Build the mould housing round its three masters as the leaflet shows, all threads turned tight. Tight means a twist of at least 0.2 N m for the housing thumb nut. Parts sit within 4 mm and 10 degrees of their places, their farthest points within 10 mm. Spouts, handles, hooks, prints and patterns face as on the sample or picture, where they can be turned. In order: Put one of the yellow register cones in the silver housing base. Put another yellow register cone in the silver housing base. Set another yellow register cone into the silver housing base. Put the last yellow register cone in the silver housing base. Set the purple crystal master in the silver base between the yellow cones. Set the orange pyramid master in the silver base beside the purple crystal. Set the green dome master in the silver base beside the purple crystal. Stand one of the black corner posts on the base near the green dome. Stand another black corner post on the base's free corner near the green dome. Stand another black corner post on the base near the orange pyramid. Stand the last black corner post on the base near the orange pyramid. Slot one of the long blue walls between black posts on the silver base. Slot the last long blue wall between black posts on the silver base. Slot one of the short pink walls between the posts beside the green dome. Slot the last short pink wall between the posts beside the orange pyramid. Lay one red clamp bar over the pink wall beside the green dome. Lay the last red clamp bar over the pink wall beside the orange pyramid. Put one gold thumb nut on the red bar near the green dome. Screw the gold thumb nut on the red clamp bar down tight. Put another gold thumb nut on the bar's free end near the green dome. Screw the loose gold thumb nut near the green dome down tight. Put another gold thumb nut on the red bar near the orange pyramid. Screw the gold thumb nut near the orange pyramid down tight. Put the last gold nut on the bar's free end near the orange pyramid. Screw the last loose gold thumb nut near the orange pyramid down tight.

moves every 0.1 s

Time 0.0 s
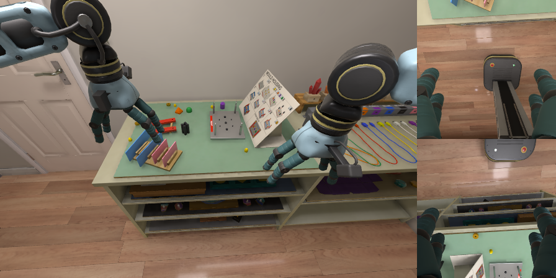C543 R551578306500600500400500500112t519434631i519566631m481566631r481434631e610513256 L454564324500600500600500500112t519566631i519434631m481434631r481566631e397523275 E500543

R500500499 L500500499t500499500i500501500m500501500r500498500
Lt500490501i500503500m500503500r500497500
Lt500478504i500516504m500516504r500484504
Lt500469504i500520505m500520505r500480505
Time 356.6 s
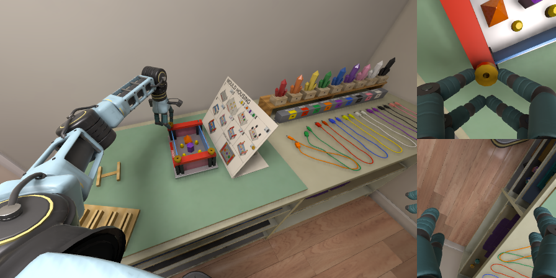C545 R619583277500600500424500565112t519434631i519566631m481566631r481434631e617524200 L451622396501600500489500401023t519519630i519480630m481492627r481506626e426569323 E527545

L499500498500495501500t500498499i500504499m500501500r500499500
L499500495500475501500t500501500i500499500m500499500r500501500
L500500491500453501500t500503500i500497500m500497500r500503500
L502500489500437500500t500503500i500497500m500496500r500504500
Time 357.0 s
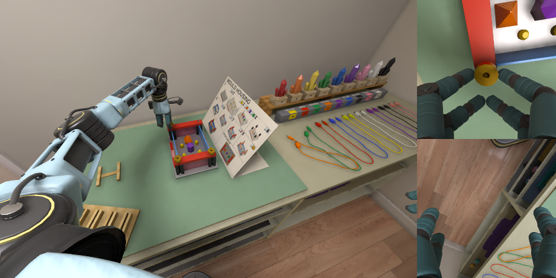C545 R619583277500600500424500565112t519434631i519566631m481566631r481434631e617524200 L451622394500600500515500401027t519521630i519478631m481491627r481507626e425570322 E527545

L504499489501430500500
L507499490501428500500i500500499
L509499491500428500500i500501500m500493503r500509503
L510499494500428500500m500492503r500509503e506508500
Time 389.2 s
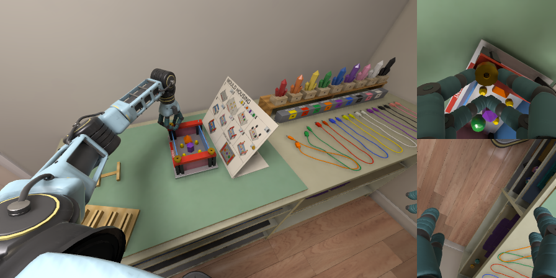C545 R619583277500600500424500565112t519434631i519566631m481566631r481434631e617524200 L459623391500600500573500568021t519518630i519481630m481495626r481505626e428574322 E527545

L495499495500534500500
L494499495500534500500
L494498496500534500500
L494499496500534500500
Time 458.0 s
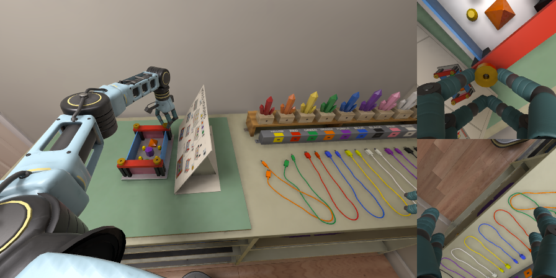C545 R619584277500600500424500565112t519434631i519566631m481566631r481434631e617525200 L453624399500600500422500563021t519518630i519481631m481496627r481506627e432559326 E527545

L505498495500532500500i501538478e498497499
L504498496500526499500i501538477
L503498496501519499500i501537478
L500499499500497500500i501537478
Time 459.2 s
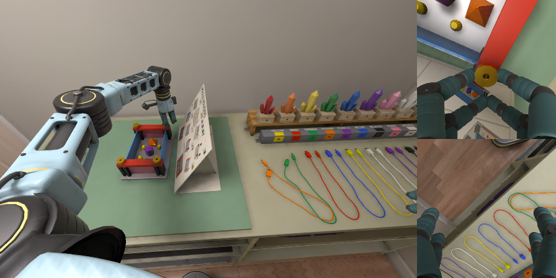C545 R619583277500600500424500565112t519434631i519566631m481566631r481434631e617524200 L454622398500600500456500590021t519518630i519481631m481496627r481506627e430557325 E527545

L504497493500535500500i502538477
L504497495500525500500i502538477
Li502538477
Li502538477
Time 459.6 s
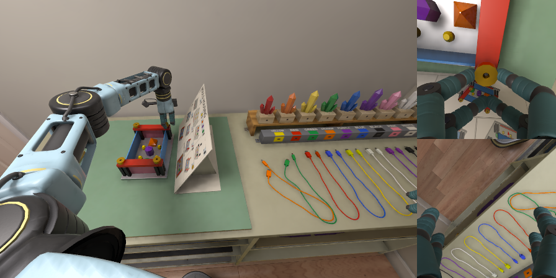C545 R619582277500600500424500565112t519434631i519566631m481566631r481434631e617524200 L455622397500600500485500599021t519518630i519481631m481496627r481506627e429557325 E527545

Lt499475488i502538477
Li502538477
L501499498500500500500i502538477
Li502538477
Li502538477
Li502538477
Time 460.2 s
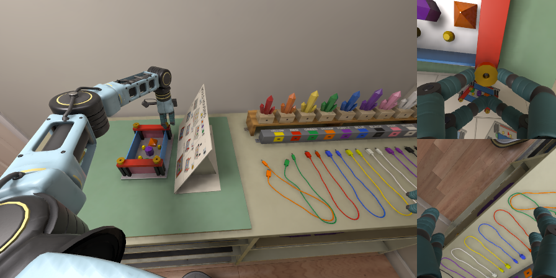C545 R619583277500600500424500565112t519434631i519566631m481566631r481434631e617524200 L455622397500600500485500599021t519518630i519481631m481496627r481506627e428557325 E527545

Lt499478491i502533482m500521486r500479487
Lt500491497i501515494m500509495r500491495
Lt500501500i500499500m500499500r500501500
Lt500503500i500497500m500496500r500504500
Lt500504500i500496500m500494500r500506500
Lm500496500
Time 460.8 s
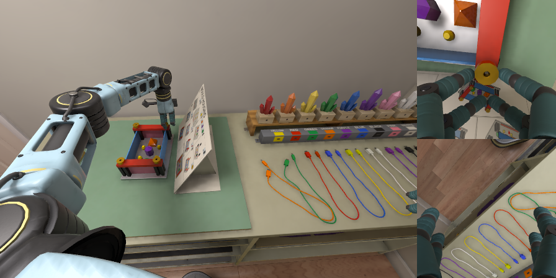C545 R619583277500600500424500565112t519434631i519566631m481566631r481434631e617524200 L455622397500600500485500599028t519522631i519478631m481492627r481510627e428557325 E527545

Li500499500r500503500
L499499499t499500500m500490502r500507502
L499499499500499500500m500488503r500509503
L500498501500487500500t499500500m500489503r500508503
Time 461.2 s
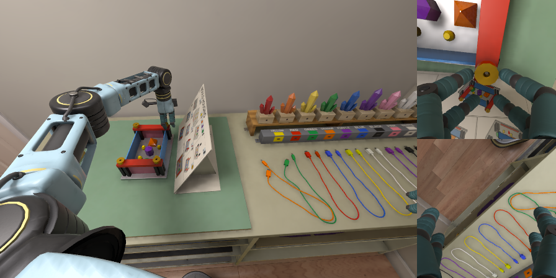C545 R619583277500600500424500565112t519434631i519566631m481566631r481434631e617524200 L455622397500600500484500599030t519523631i519477631m481482629r481518629e428557325 E527545

L500498504500471500500m500493502r500506502
L499498506500457500500
L497499506500452500500m500498501r500503501
L496498505501450500500
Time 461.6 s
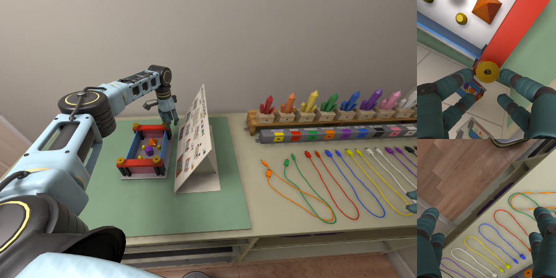C545 R619583277500600500424500565112t519434631i519566631m481566631r481434631e617524200 L455622399500600500439500579030t518523631i519477631m481477631r481523631e432558326 E527545

L494498504501451500500
L495498502501464500500
L497499500500481500500
Lt500501500
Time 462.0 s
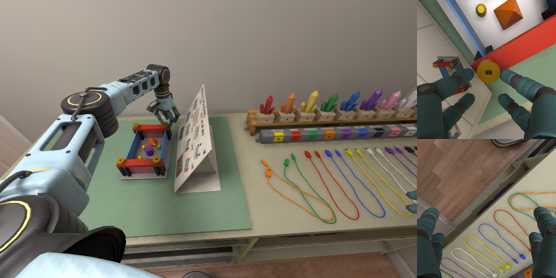C545 R619583277500600500424500565112t519434631i519566631m481566631r481434631e617524200 L453622400500600500413500549031t518524631i519477631m481477631r481523631e433559326 E527545

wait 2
Lt501500501
Lt501497500i500503500m500503500r500497500
L498500498t500495499i500508498m500509498r500492498
L496501497500501499500t500484494i500523491m500524490r500476491
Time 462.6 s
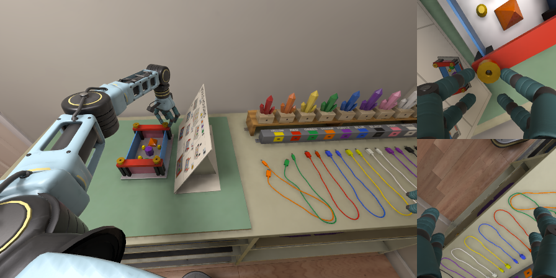C545 R619583277500600500424500565112t519434631i519566631m481566631r481434631e617524200 L453622400500600500413500549028t519523631i519479630m481480631r481521631e433559326 E527545

Lt500476489i500534482m500534481r500466482
L498500497500500500500t500482492i500527487m500523488r500477488
Lt500489497i500518493m500504499r500496499
Lt500493498i500513495m500499501r500501501
Lt500494498i500512496m500498501r500502501
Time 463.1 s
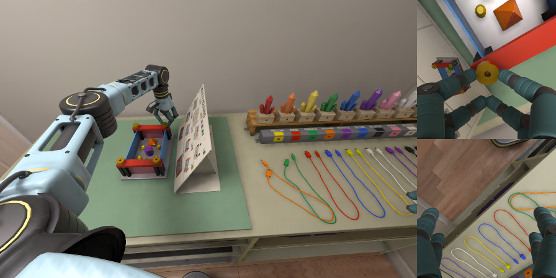C545 R619583277500600500424500565112t519434631i519566631m481566631r481434631e617524200 L452622400500600500413500549023t519520630i519482630m481494625r481506626e432559326 E527545

Lt500495499i500510497m500497501r500503501
Li500509497m500497501r500503501
Lt500493498i500512496m500501500r500499500
Lt500483494i500526488m500514493r500485493
Lt500473486i500539475m500528481r500472480
Lt500471485i500541472m500527479r500473479
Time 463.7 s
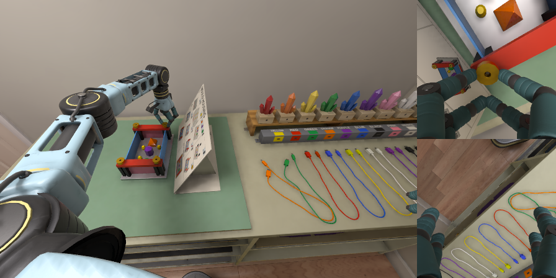C545 R619583277500600500424500565112t519434631i519566631m481566631r481434631e617524200 L452622400500600500413500549021t518520629i519482630m481495625r481505626e432559326 E527545

Lt500469484i500543470m500529478r500471478
L498499497t500470485m500528479
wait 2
L499499495500512500500e499497499
L501499493500525500500e497496499
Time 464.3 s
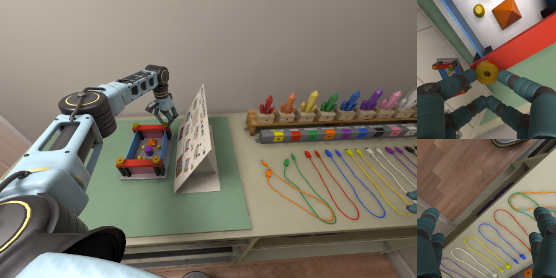C545 R619583277500600500424500565112t519434631i519566631m481566631r481434631e617524199 L453622399501600500417500556021t518519629i519482630m481496625r481505626e431559325 E527545

L501499492500534501500
L501499491500535501500
L499499492500525501500
hold
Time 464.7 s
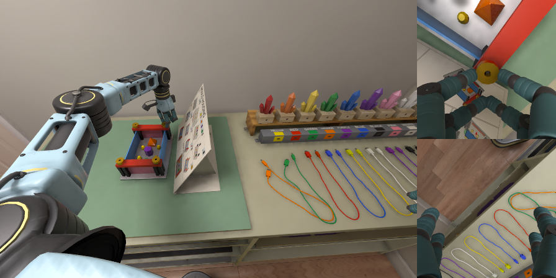C545 R619583276500600500424500565112t519434631i519566631m481566631r481434631e616524199 L454622398500600500441500581021t519519629i519483630m481496625r481505626e429557325 E527545

hold
hold
L499499497500500500500
hold
hold
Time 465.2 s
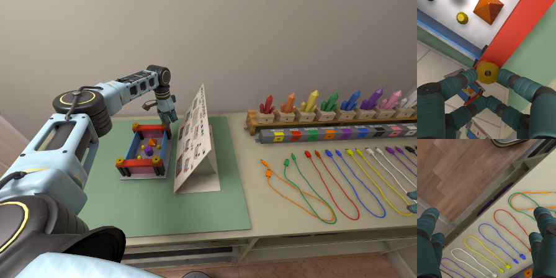C545 R619582276500600500424500565112t519434631i519566631m481566631r481434631e617524199 L454622398500600500442500581021t519519629i519483630m481496625r481505626e429557325 E527545

L498499497
Lt500474488i499538476m500525483r500475483
Lt500489496i500518493m500511494r500489494
Lt500501500i500499500m500499500r500501500
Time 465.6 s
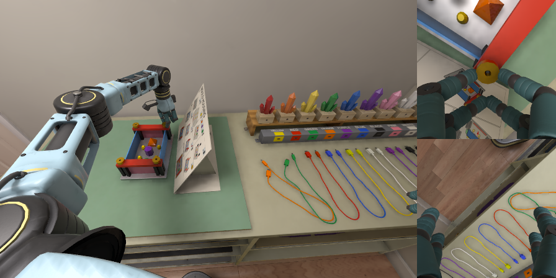C545 R619582277500600500424500565112t519434631i519566631m481566631r481434631e617524199 L454622398500600500442500581022t519520630i519482630m481495626r481506626e430557325 E527545

Lt500503500i500497500m500496500r500504500
Lt500504500i500496500m500494500r500505500
Lt500514500i500485500m500478503r500521503
Lt499517501i500485501m500476505r500524504
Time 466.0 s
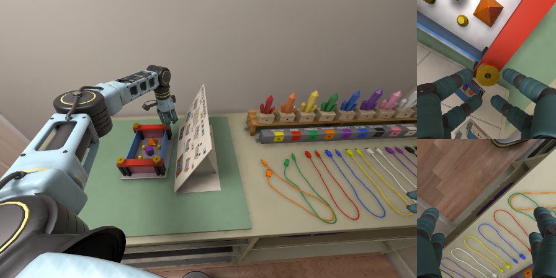C545 R619582277500600500424500565112t519434631i519566631m481566631r481434631e617524200 L454622398500600500442500582041t519531630i519473630m481482628r481518628e430557326 E527545

Lt499509501m500479504r500521504
Lm500487502r500513502
hold
hold
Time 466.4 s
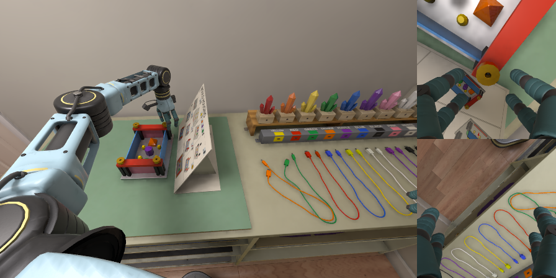C545 R619582277500600500424500565112t519434631i519566631m481566631r481434631e617524200 L454622398500600500442500582055t518536631i519465631m481466631r481535631e430557326 E527545

hold
L500498499
L498491498
L496480496500498500500
L492466488500491500500
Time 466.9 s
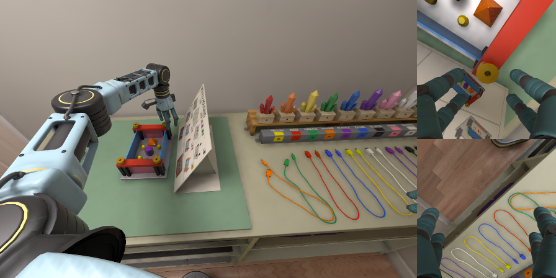C545 R619582277500600500424500565112t519434631i519566631m481566631r481434631e617524200 L454619398500600500442500581055t518536631i519465631m481465631r481535631e429556325 E527545

L489455478500483500500
L484453466500477500500
L480456457500475500500
L477463451499474500500
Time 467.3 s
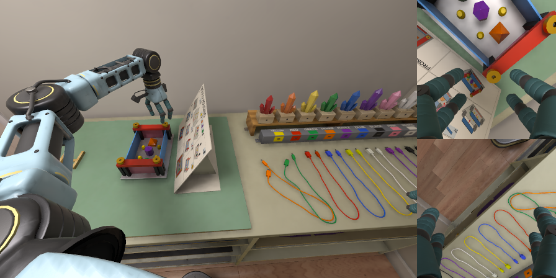C545 R619582277500600500424500565112t519434631i519566631m481566631r481434631e617524200 L449604388500600501424499565055t518536631i519465631m481465631r481535631e414551319 E527545

L475468448499474500500
R500500499 L475472446499475500500
L474475445499475500500
L477479451499478500500
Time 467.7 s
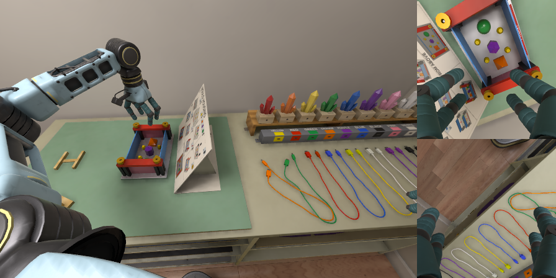C545 R619582277500600500424500565112t519434631i519566631m481566631r481434631e617524200 L440593370499600502408499539055t518536631i519465631m481465631r481535631e399551306 E527545

L482485461498482500500
L489491475498489500500
hold
hold
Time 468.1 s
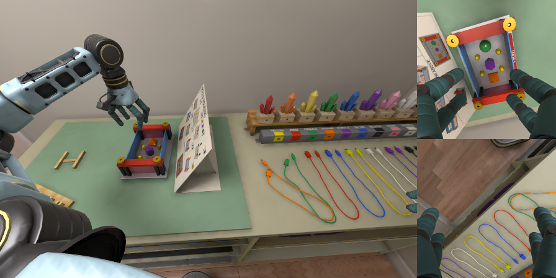C545 R619582277500600500424500565112t519434631i519566631m481566631r481434631e617524201 L436589360499600501403499523055t518536631i519465631m481465631r481535631e393552299 E527545

hold
hold
hold
hold
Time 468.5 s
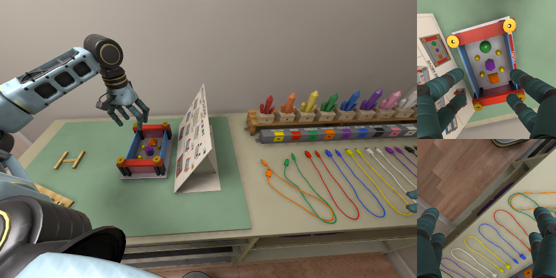C545 R619583277500600500424500565112t519434631i519566631m481566631r481434631e617524200 L436589360499600500403499523055t518536631i519465631m481465631r481535631e393552298 E527545

hold
hold
hold
hold
